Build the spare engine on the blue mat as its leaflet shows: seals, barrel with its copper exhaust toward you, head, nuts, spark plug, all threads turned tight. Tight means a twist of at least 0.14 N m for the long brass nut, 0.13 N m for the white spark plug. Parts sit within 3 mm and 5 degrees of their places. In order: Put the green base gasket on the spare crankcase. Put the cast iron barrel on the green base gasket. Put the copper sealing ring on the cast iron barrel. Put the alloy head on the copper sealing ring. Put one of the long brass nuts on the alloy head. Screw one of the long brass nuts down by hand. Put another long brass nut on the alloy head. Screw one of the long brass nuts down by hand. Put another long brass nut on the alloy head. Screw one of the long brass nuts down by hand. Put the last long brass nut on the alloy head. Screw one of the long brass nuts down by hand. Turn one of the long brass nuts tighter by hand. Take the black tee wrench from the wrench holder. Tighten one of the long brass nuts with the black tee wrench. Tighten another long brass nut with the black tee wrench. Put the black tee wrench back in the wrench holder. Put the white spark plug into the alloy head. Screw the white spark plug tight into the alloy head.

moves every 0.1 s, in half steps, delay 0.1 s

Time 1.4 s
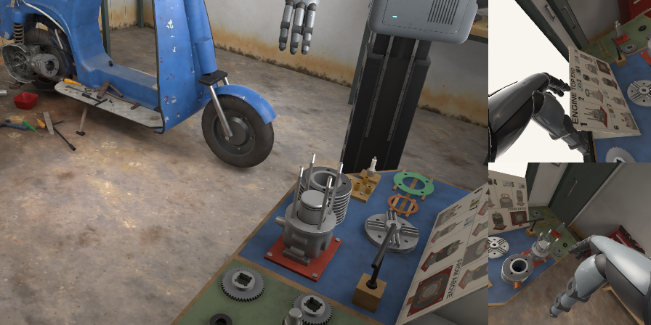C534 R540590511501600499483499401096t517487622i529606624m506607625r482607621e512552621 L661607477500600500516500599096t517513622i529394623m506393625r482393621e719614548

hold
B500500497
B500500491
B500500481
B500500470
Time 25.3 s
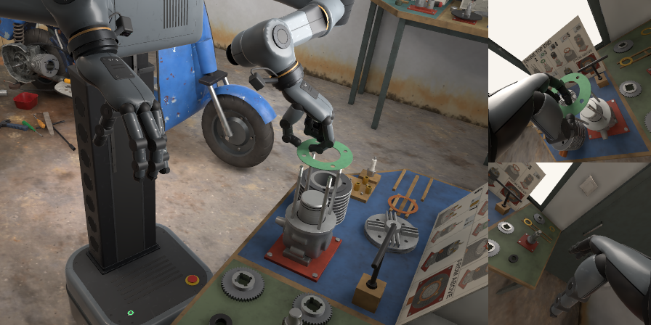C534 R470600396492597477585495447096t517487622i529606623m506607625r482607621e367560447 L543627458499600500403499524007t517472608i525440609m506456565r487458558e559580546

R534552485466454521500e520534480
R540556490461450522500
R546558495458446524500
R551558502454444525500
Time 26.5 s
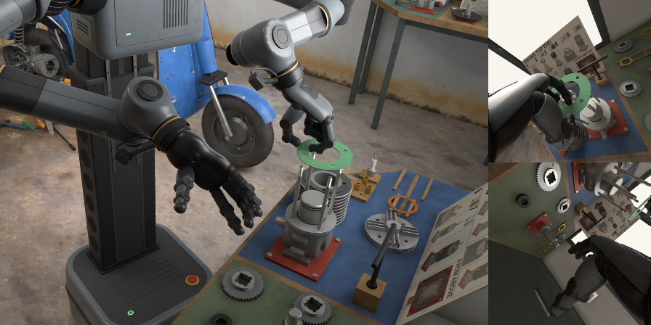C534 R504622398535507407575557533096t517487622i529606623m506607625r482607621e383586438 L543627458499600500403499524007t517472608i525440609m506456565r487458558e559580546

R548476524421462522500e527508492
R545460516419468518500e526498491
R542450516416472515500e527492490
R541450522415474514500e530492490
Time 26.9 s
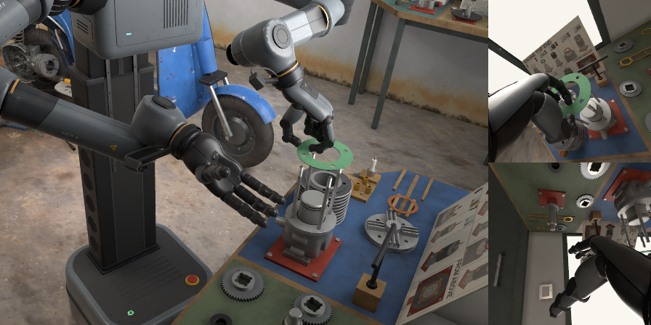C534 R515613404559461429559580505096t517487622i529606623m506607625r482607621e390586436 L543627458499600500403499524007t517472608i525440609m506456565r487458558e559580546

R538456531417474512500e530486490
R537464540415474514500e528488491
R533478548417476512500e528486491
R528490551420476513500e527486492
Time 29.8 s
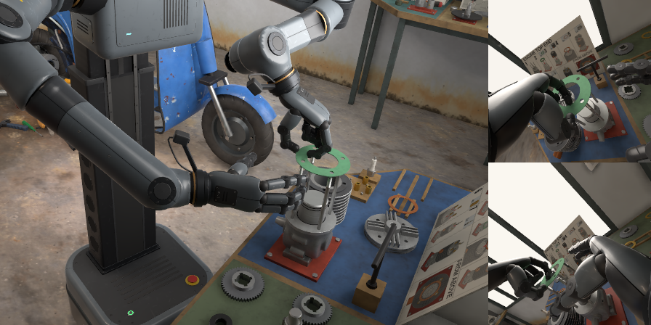C534 R528630441566509575575500434096t517487622i529606623m506607625r482607621e412575432 L542631458500600494403502523007t518471607i525439610m506456565r487458558e560583548

R511504522 L500506500
R508502517 L500504500
R504500509 L498504501
L498504501
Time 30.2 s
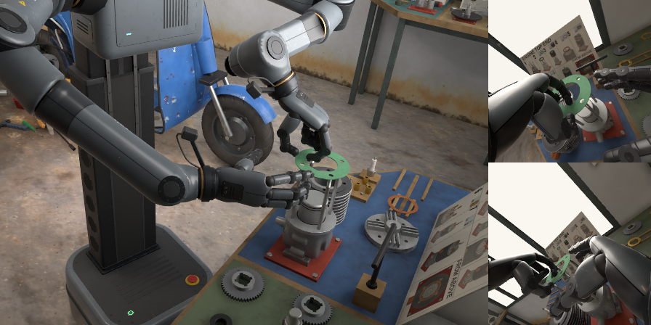C534 R530630445566509575575500434096t517487622i529606623m506607625r482607621e413576432 L542633458500600493403502523007t518471607i525439610m506456565r487458558e559583548

L500504500
L500506500t501497499i500505497
L500508500
L500510500
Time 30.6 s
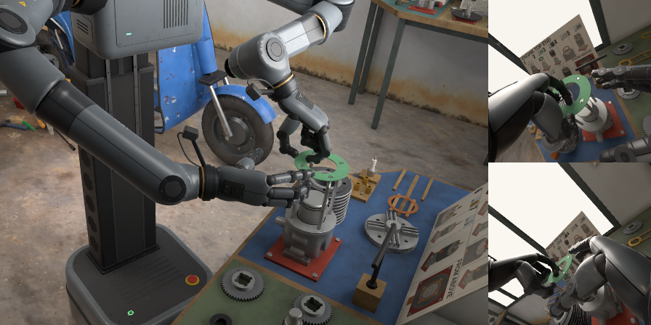C534 R530631445566509575575500434096t517487622i529606623m506607625r482607621e413576432 L542634458500600493403502523007t518471608i525439609m506456565r487458558e559584548

L500510500
L500508500
L500506500
R500500500
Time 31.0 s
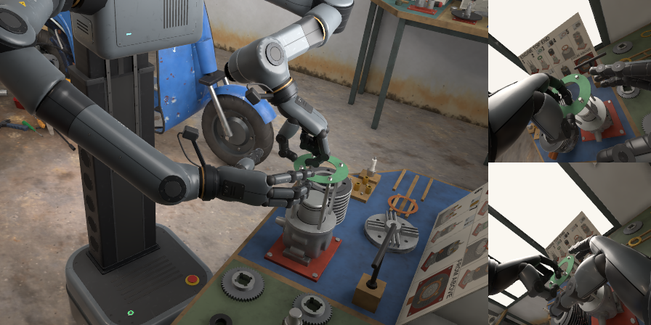C534 R530631445566509575575500434096t517487622i529606623m506607625r482607621e413576432 L542636457500600493403502523007t518471608i525440609m506456565r487458558e559585548

hold
hold
R504498509
R512496519
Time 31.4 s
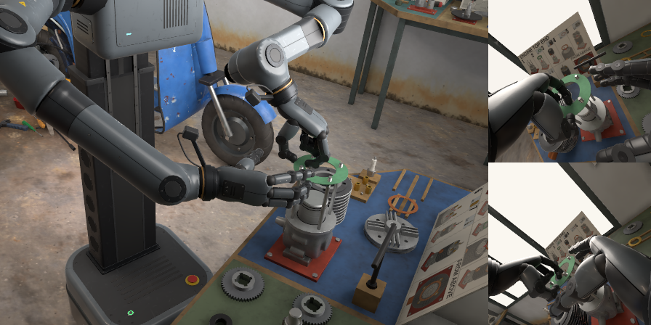C534 R531630446566509575575500434096t517487622i529606623m506607625r482607621e413576432 L542636457500600493403502523007t518471608i525440609m506456565r487458558e559585548

R514496525502500499500
R515498526
R512500523
R509500516 Lt501498499i500504498
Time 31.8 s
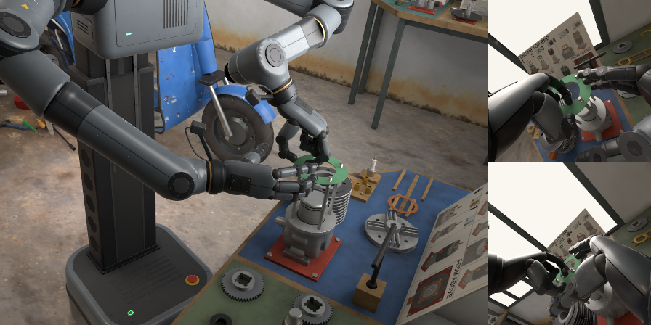C534 R534630451566508575575500434096t517487622i529606623m506607625r482607621e414578432 L542636457500600493403502523007t518471608i525440609m506456565r487458558e559585548

R504500509 Lt500499500i500501500
Lt500501500i500499500
Lt500502500i500498500
Lt500503500i500497500
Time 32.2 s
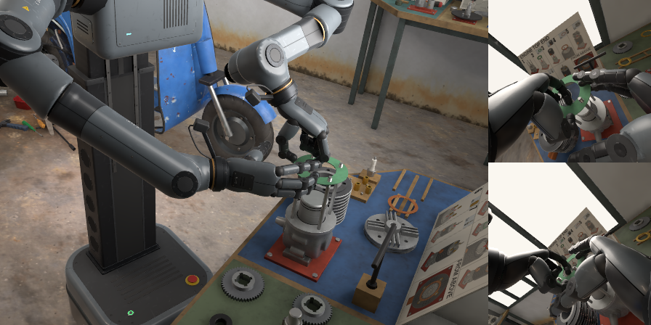C534 R534630452566508575575500434096t517487622i529606623m506607625r482607621e415579432 L542636457500600493403502523009t518472608i525439609m506456565r487458558e559585548

Lt500503500i500497500
Lt500506500i501492500m500500504r500501503
Lt500504500m500500506r500501505
Lt500502500m500500506r500501505
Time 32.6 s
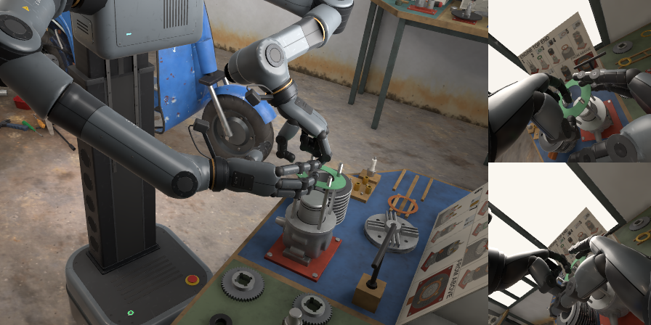C534 R534630452566508575575500434096t517487622i529606623m506607625r482607621e415579432 L542636457500600493403502523018t518478608i526431609m506456569r487459561e559585548

Lm500500505r500501505
R500502500
R500512500 Lm500500502
R500524500 L500498500r500500501
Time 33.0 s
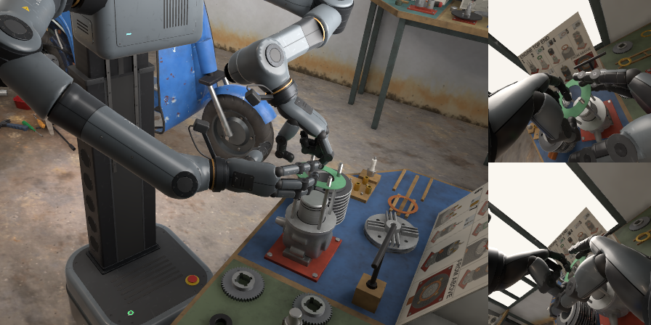C534 R534631452566508575575500434096t517487622i529606623m506607625r482607621e415579432 L542636457500600493403502523018t518478608i526430609m506456574r487460566e559585548

R498538501 L500488500m500500501
R498546501 L500474500
R500550500 L500458500
R500552500 L500446500e504474499
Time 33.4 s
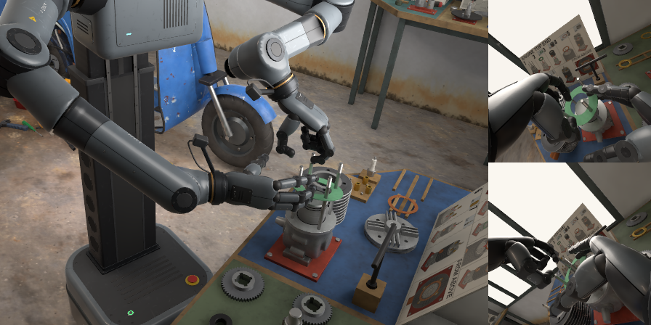C534 R534641452565508575575500434096t517487622i529606623m506607625r482607621e418585434 L542631457500600493403502523018t518478608i526430609m506456575r487460566e559583548

R500552503 L498442501e504466495
R500550503 L498448501e502474496
R500546500 L500462500
R499538498 L500476500
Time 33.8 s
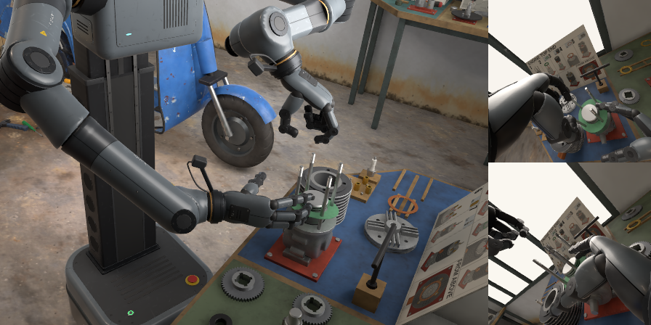C534 R534652452565508575576500435096t517487622i529606623m506607625r482607621e421593436 L542620457500600493403502523018t518478608i526430609m506456575r487460566e560578547

R493526490 L500490500
R488510481
R484502469
R480498463
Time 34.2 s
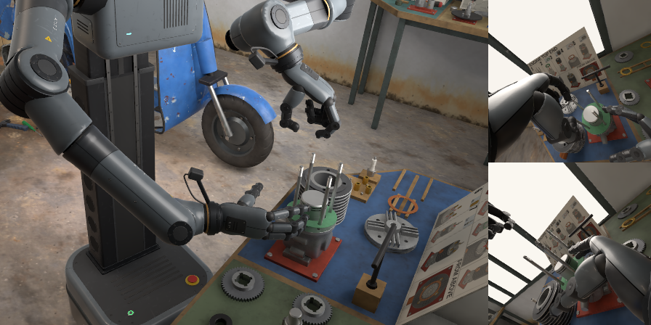C534 R532655448565508575575500434096t517487622i529606623m506607625r482607621e421594436 L542619458500600493403502523018t518478608i526430609m506456575r487460566e560577547

R475492456
R472484453
R475466456
R480450463
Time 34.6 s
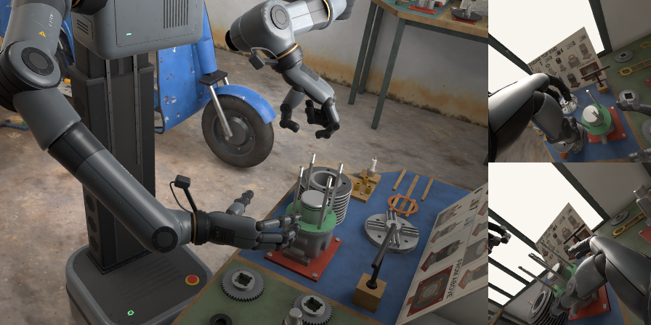C534 R527651438566508575575500434096t517487622i529606623m506607625r482607621e418589434 L542619457500600493403502523018t518478608i526430609m506456575r487460566e560577547

R482432466
R483424470
R486432475
R488446481
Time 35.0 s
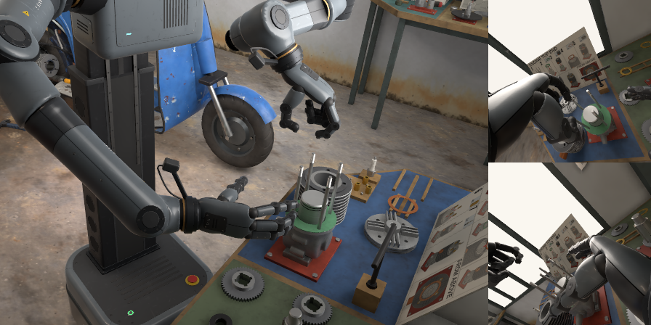C534 R523636432566508575575500434096t517487622i529606623m506607625r482607621e412578432 L542619457500600493403502523018t518478608i526430609m506456575r487460566e560577547

R492464486
R496478491
hold
R500496500
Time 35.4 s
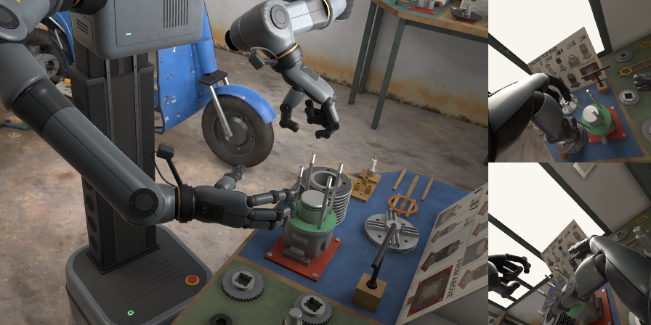C534 R522630430566508575575500434096t517487622i529606623m506607625r482607621e410574432 L542619457500600493403502523018t518478608i526430609m506456575r487460566e560577547

hold
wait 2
Lt499502503i500496505m500500504
Lt499511512i501485514m500498521
Lt499522515i502473514m500477541
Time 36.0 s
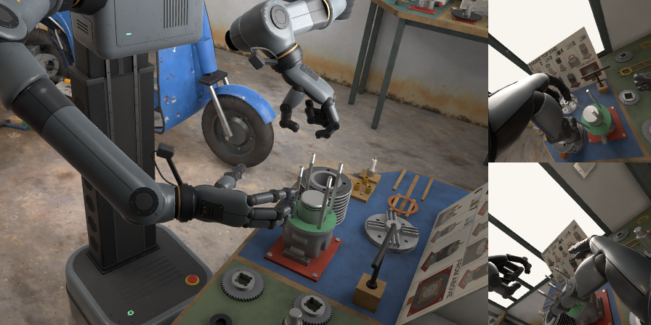C534 R522630430566508575575500434096t517487622i529606623m506607625r482607621e410574432 L542619457500600493403502523021t517479610i526427613m506457578r487460566e560577547

Lt500528510i503471507m500445543
Lt500524502m500447526
Lm500461507
Li500498499m500482499
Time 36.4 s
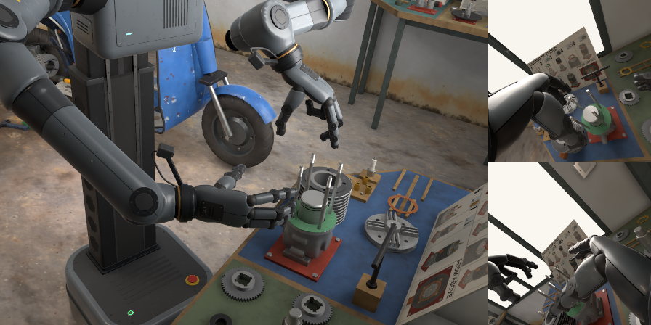C534 R522630430566508575575500434096t517487622i529606623m506607625r482607621e410574432 L542619457500600493403502523093t517509622i529395624m506405625r487460566e560577547

hold
Li500499500m500497500
hold
L501500502500502500500
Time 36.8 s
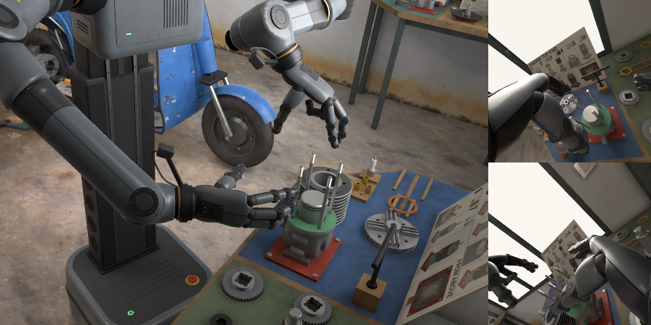C534 R522630430566508575575500434096t517487622i529606623m506607625r482607621e410574432 L542619457500600493403502523096t516513621i529395624m506393624r487460566e560577547

L504500505500508503500
L510500513499518508500e512516536
L520496523497528512500e518528564
L528490534493538510500e521530592
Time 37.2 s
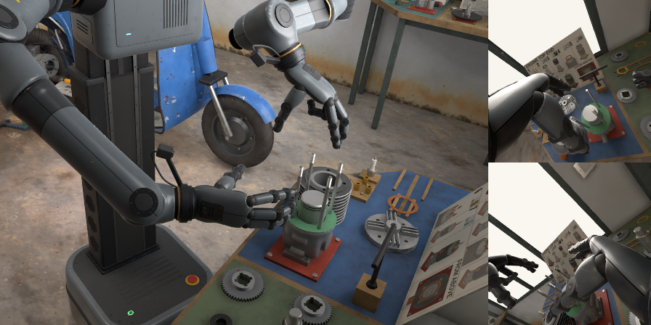C534 R521630430566508575575500434096t517487622i529606623m506607625r482607621e410574432 L543619459496600493405498532096t516513621i529394623m506393625r487460566e563580555

L534480545488548504500e519524611
L537472552486552495500e511518617
L534464555486552485500e502508616
L524464552488548477500e494498602
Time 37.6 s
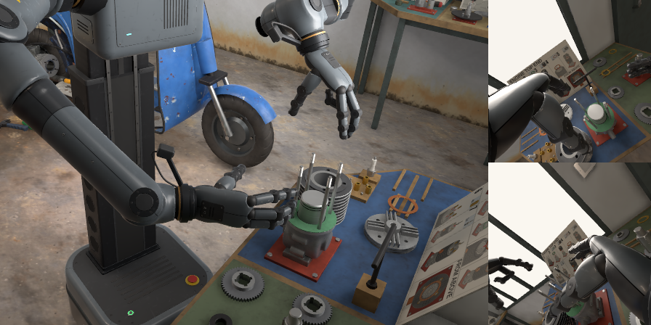C534 R522630430566508575575500434096t517487622i529606623m506607625r482607621e410574432 L551614469493599487423503564096t516513621i529394623m506393625r487460566e565584580

L515468544491542474500e490492587
L508474534495532476500e490488560
L503486520498520484500e493492538
L502494509
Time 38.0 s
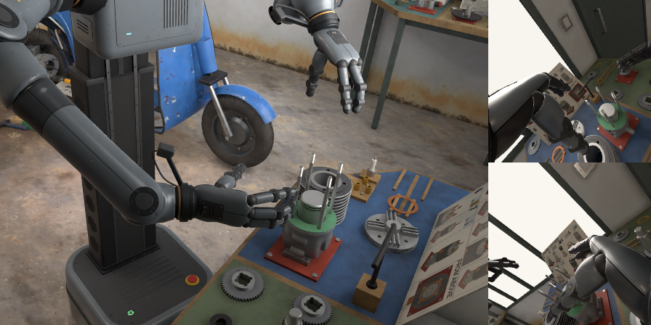C534 R522630430566508575575500434096t517487622i529606623m506607625r482607621e410574432 L554607478507598481447519583096t516513621i529394623m506393625r487460566e563582594

hold
hold
hold
hold
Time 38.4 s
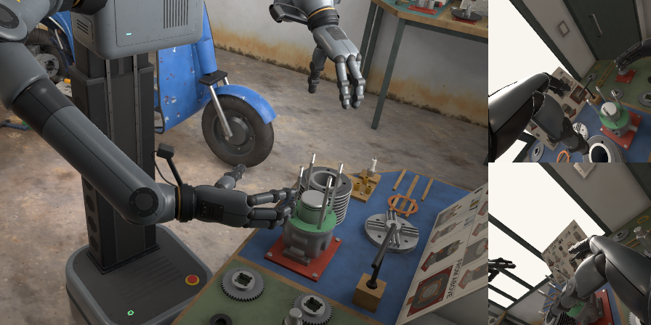C534 R522630430566508575575500434096t517487622i529606623m506607625r482607621e410574432 L554607478507598481449520584096t516513621i529394623m506393625r487460566e563582595

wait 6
R503498500498502501500
R507496500495504504500
R513492498494506505500
R519486498490510507500
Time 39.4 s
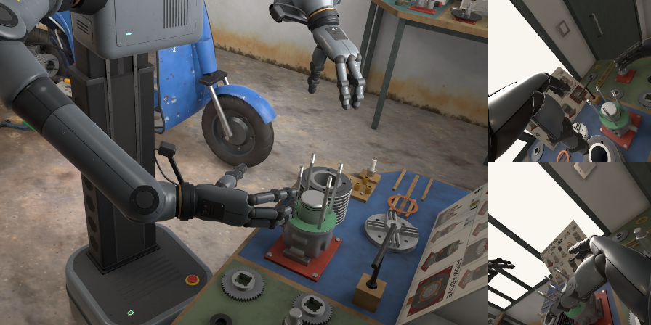C534 R523630430567511573574500432096t517487622i529606623m506607625r482607621e409572432 L554607478507598481449520584096t516513621i529394623m506393625r487460566e563582595

R523482500488512511500
R526480501485514514500
R525478504482516516500e486480501
R522474506480516520500e481478502
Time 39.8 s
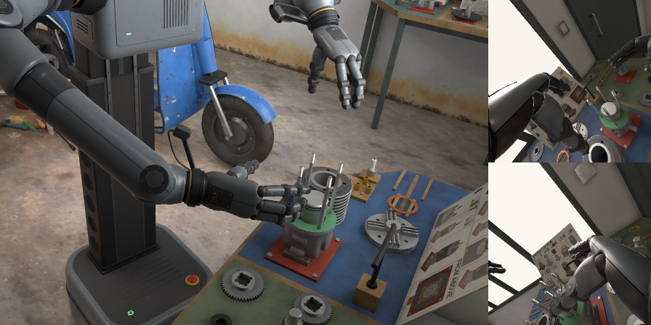C534 R528627429572523565567499426096t517487622i529606623m506607625r482607621e408568432 L554607478507598481449520583096t516513621i529394623m506393625r487460566e563582595

R516472508478516524500e484474502
R510468513476514525500
R502468516474514529500
R491468522473512530500
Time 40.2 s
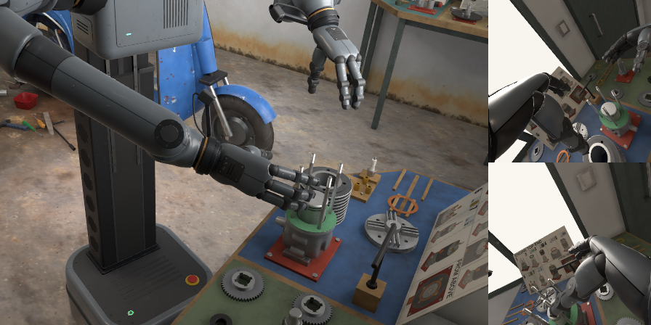C534 R531621431573547550558497418096t517487622i529606623m506607625r482607621e403562432 L554607478507598481449520584096t516513621i529394623m506393625r487460566e563582595

R479468526471510534500e478468507
R468470527470508537500e483468508
R457470530472506539500e482468509
R447472530472504539500e480470510 L500500500
